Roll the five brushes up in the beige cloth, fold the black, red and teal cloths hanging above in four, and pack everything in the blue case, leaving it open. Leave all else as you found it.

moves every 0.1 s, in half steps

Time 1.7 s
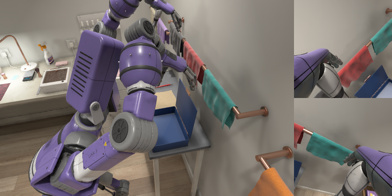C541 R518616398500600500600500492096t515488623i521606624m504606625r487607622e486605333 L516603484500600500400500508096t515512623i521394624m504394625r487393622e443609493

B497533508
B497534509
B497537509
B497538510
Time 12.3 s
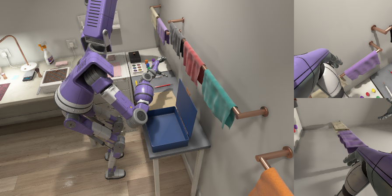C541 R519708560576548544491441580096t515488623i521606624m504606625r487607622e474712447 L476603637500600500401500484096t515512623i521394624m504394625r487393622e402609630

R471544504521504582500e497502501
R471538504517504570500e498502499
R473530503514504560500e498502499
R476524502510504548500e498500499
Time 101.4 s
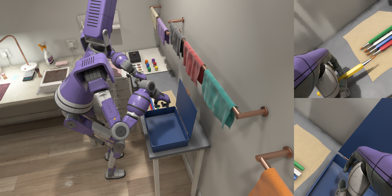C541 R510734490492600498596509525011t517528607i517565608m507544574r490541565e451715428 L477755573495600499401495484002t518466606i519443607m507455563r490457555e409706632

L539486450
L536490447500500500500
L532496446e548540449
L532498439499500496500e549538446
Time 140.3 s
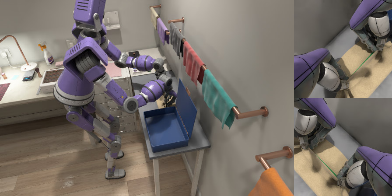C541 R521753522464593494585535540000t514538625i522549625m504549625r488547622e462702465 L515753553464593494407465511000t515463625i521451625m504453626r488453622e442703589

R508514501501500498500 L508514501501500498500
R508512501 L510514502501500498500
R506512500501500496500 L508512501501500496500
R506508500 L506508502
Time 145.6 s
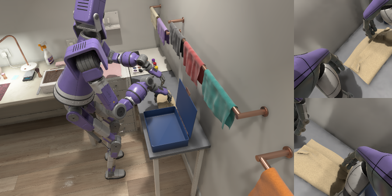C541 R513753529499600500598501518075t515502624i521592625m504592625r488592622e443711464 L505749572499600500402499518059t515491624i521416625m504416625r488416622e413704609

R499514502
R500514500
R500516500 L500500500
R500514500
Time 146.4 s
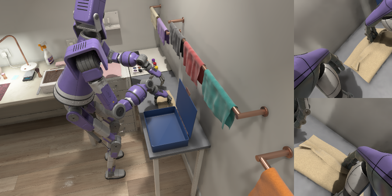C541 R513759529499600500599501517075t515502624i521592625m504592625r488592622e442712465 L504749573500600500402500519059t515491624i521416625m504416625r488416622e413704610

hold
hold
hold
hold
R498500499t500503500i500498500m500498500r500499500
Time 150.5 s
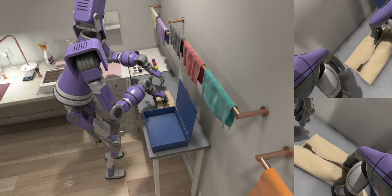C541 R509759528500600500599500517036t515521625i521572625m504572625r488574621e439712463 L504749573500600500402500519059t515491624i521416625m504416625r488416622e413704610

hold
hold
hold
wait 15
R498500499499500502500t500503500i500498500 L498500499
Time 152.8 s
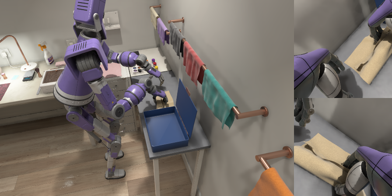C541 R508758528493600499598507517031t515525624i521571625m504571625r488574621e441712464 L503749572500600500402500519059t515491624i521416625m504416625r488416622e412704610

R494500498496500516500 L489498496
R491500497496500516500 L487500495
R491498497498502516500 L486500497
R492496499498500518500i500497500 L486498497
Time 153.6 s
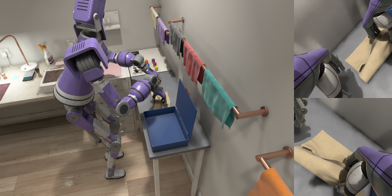C541 R503757527469595494594532515024t515529623i521568625m504568624r488574621e448710467 L497748571500600500402500519059t515491624i521416625m504416625r488416622e408704611

R492496499496500522500i500498500e530488505 L487498495
R494498498496500522500i500498500e526490509 L486500497
R494496500496500522500e529488508 L486500497
R494496500497500520500t500499500i500499500e533482503 L488498498
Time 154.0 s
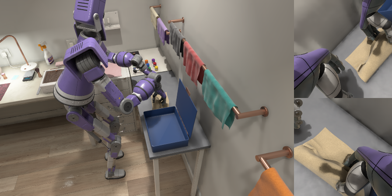C541 R501756527454589492587546514022t515530623i521566625m504568624r488574621e454707468 L495748570500600500402500519059t515491624i521416625m504416625r488416622e406704611

R494498498497500520500 L487500495
R494498498496500522500t500498501i500501500m500500501e530484506 L487498495
R494498500496500522500t500498501e534482506 L487500495
R494498498497500520500 L488498498
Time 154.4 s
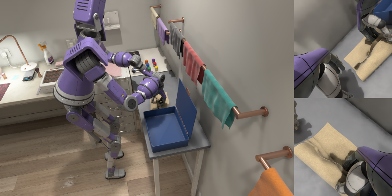C541 R500755527442581490580559513025t515528624i521567625m504568625r488574621e460704469 L492748570500600500402500519059t515491624i521416625m504416625r488416622e403704611

R496498499497500520500t500496500i500502500m500502500r500496500e527482508 L486500497
R496498499497500520500 L488500498
R498496499496500518500e526482509 L491500497
R496498501496500518500 L494500498
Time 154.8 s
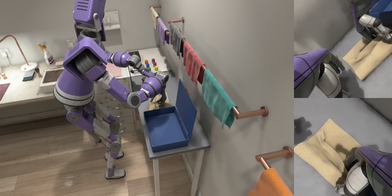C541 R498754527431572488571569512030t515524624i521569625m504570625r488570621e465701471 L490748569500600500402500519059t515491624i521416625m504416625r488416622e401704611

R498498499496500516500e523484508 L494500498
R498498499498500516500
R496498499499500515500e519484507
R496498501499500515500
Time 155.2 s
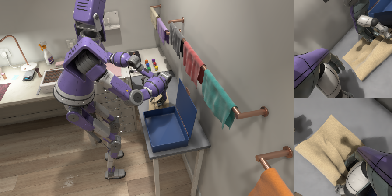C541 R497754527424564487563577511030t515524624i521569625m504570625r488570621e469698473 L490748569500600500402500519059t515491624i521416625m504416625r488416622e401703611

R498498499498500512500e517484506
R497500501498500510500
R498500499497500508500e515488505
R500500500498500506500
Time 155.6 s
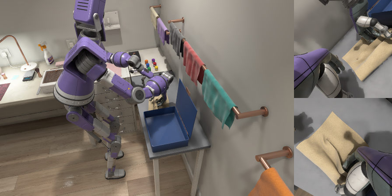C541 R497753527420558486557581509030t515524624i521569625m504570625r488570621e472695475 L489748569500600500402500519059t515491624i521416625m504416625r488416622e401703611

hold
R500500500
hold
hold
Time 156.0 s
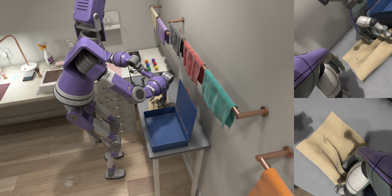C541 R497753526419558486557582509030t515524624i521569625m504570625r488570621e473694475 L489748569500600500402500519059t515491624i521416625m504416625r488416622e401703611

hold
hold
R502500501 L501500503501502498500
R506498500e510492497 L502500505501504498500
R512498502e515486499 L503502510500510500500
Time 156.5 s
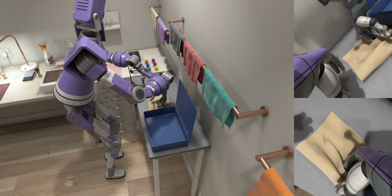C541 R497753526419558486557582509030t515524624i521569625m504570625r488570621e473694475 L490748569500600500402500519059t515491624i521416625m504416625r488416622e401703612

R518498502501500498500e516484502 L504502512500516500500
R521498506 L507500517500520500500
R524496504501500496500 L507500522500522500500
R526496505501500496500 L507502522500524500500
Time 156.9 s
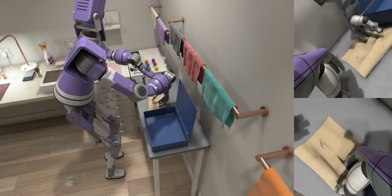C541 R501753527420559487558581510030t515524624i521569625m504570625r488570621e476691476 L491748573500600501405500533059t515491624i521416625m504416625r488416622e403699618

R528496504501500496500 L507502522500526500500
R528496506499500496500 L507502522499526502500
R524494504500500494500 L509502522497526501500
R518490504502500488500 L507502522498526499500
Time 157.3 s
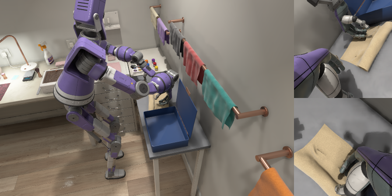C541 R507752528422561487560579510030t515524624i521569625m504570625r488570621e478689479 L492749577500600500413500549059t515491624i521416625m504416625r488416622e407693624

R512486502504500484500 L507502522500526500500
R501482503504500478500 L507500522500524500500
R493478502504500472500 L508500520500522500500
R489476500505500470500 L506502519500522500500
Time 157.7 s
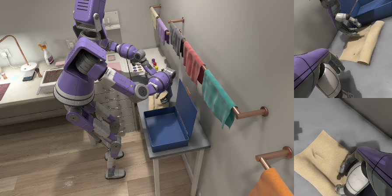C541 R508749529432573488572569512030t515524624i521569625m504570625r488570621e477691472 L494749581500600500423500563059t515491624i521416625m504416625r488416622e410688629

R487474502505500468500 L505502515500520500500
R485474501507500469500 L505500510500512500500
R485474501507500469500 L502500507500508500500
R485476501505500468500
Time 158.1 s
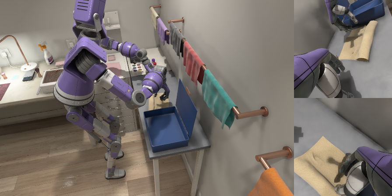C541 R506744529451587492585550514030t515524624i521569625m504570625r488570621e473693463 L495749584500600500430500571059t515491624i521416625m504416625r488416622e412687630

R487476502505500468500
R487478502506500472500e489502471
R489480500504500476500 L500500500
R492488499502500484500
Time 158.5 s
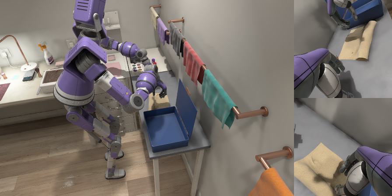C541 R504740529470595495594530516030t515524624i521569625m504570625r488570621e470694457 L495749584500600500430500572059t515491624i521416625m504416625r488416622e413687630

R493494502502500490500
hold
hold
hold
Rt504502501i500505501
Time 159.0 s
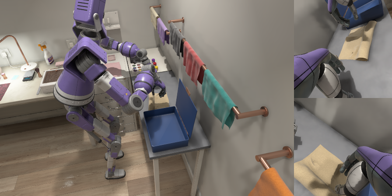C541 R504739530474597496595526516030t515524624i521569625m504570625r488570621e469695456 L495749584500600500430500572059t515491624i521416625m504416625r488416622e413687630

Rt527514498i502523500m500513503r500505502
Rt547534486i504549491m499542502r498526502
Rt545551469i505557480m500560492r497548495
Rt519558458i504543477m500563475r496556483
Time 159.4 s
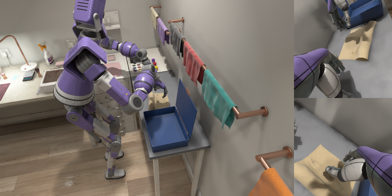C541 R504739530474597496595526516044t564556611i525618617m504612627r486599623e469695456 L495749584500600500430500572059t515491624i521416625m504416625r488416622e413687630

Rt492548463i502521485r497541480
Rt486528478i501509492
Rt490511492i500506493m501506494r499509492
Rt495503499r500507493
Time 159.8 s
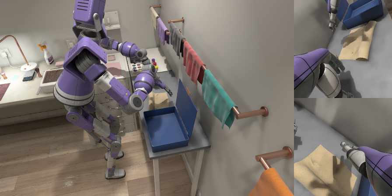C541 R504739530474597496595526516028t558603574i527641600m504652604r483640603e469695456 L495749584500600500430500572059t515491624i521416625m504416625r488416622e413687630

R498502499501500498500
R496502499501500496500t501499501r500502497
R489506500501500492500r500501498
R483512500502500488500t501500500r500500499
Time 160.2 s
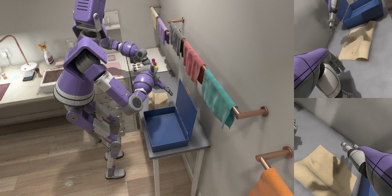C541 R503739530477597496596523516030t557603574i526643596m505653602r483645598e468695455 L495749584500600500430500572059t515491624i521416625m504416625r488416622e413687630

R474516501502500482500t498501500
R468518499504500478500t500500499
R466520500504500476500t499500500
R466522500505500474500t499500500
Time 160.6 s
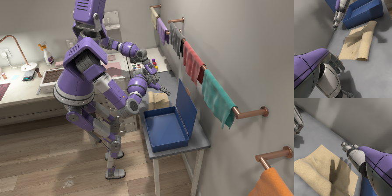C541 R498743530491600499598509516030t557604574i526643596m505653602r483645597e462699452 L495749584500600500430500572059t515491624i521416625m504416625r488416622e413687630

R463524502505500474500
R465522502505500474500
R466522500503500474500e467514490
R466522500503500474500e469514491
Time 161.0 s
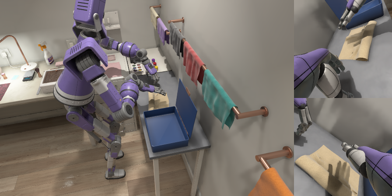C541 R492747530510599502598490516030t556604574i526643596m505653602r483645597e455702450 L495749584500600500430500572059t515491624i521416625m504416625r488416622e413687630

R464524500505500474500
R464526500504500476500
R466524500504500476500
R465524502505500474500
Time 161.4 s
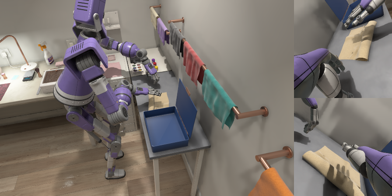C541 R485752530528596505595472516030t556604574i526643596m505653602r483645597e448706448 L495749584500600500430500572059t515491624i521416625m504416625r488416622e413687630

R466524500505500474500
R468522501502500475500
R470522500502500475500
R472520501504500478500e480510510
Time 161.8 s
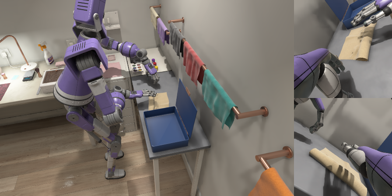C541 R479756531545589507588455515030t556604574i526643596m505653602r483645597e440709450 L495749584500600500430500572059t515491624i521416625m504416625r488416622e413687630

R477516500504500484500e487506508
R485510501502500490500
hold
R497502501501500498500
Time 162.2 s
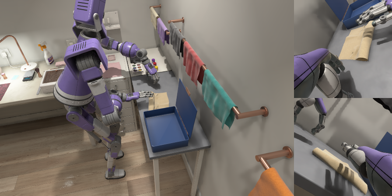C541 R476758531552585508584447514030t556604574i526643596m505653602r483645597e438710451 L495749584500600501430500572059t515491624i521416625m504416625r488416622e413687630

hold
hold
hold
R500504500
R502510501502502501500
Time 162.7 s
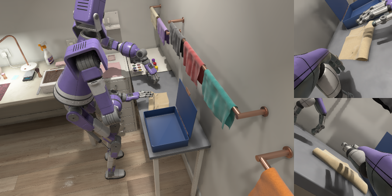C541 R476759531552585509584447514030t556604574i526643596m505653602r483645597e438710451 L495749584500600500430500572059t515491624i521416625m504416625r488416622e413687630

R503516503504504501500
R502520505506504500500
R502524507506504500500
R504524508506504500500
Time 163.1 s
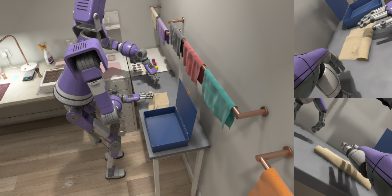C541 R476763532552585510584447510030t556604574i526643596m505653602r483645597e437711453 L495749584500600500430500572059t515491624i521416625m504416625r488416622e413687630

R504526508506504502500
R504526506506504502500
R502524507506504502500
R502520505504504499500
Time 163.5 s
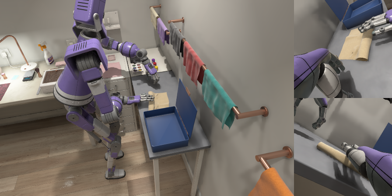C541 R477768534552585512585447505030t556604574i526643596m505653602r483645597e436712456 L495749584500600500430500572059t515491624i521416625m504416625r488416622e413687630

R501518503
R499514502
R500512500
R500510500
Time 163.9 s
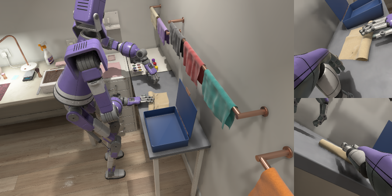C541 R477771534552584512585447504030t556604574i526643596m505653602r483645597e435712458 L495749584500600500430500572059t515491624i521416625m504416625r488416622e413687630

R500510500
R500510500
R500508500
R500506500
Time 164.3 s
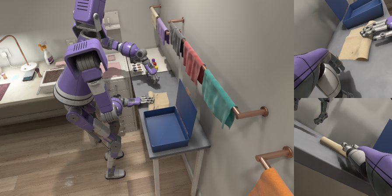C541 R477773534552584512585447504030t556604574i526643596m505653602r483645597e434713459 L495749584500600500430500572059t515491624i521416625m504416625r488416622e413687630

Re508500503
hold
Rr500499502
hold
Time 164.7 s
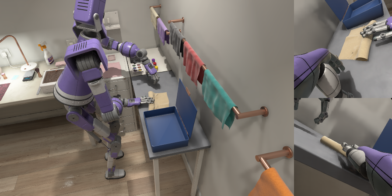C541 R477773534552584512585447504030t556604574i526643596m505653602r483646596e435713460 L495749584500600500430500572059t515491624i521416625m504416625r488416622e413687630

hold
R500500500
hold
hold
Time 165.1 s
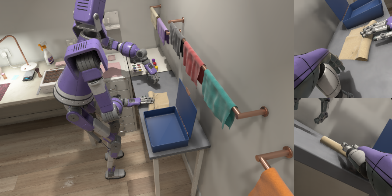C541 R477773534552584512585447504030t556604574i526643596m505653602r483645597e435713459 L495749584500600500430500572059t515491624i521416625m504416625r488416622e413687630

hold
Rr499498502
hold
hold
